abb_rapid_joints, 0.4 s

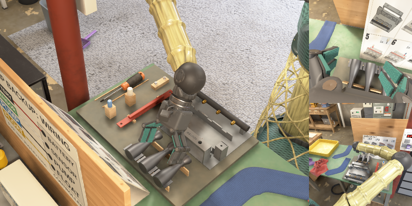R joints 111 55 60 109 63 56 82, 854 -307 151, 59 -4 -81, -26 -95 -15, 112. Torso joints 612. Camera 1481 71 1108, -59 -37 -72, -54 84 1
MoveAbsJ [111.5,54.8,60.2,108.6,63.2,56.3,82.4], vmax, fine, tool0;
g_MoveTo 111.9;
Set_torso [611.8];

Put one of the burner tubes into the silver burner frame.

MoveAbsJ [112.2,51.1,59.3,107.4,67.8,61.2,79.9], vmax, fine, tool0;
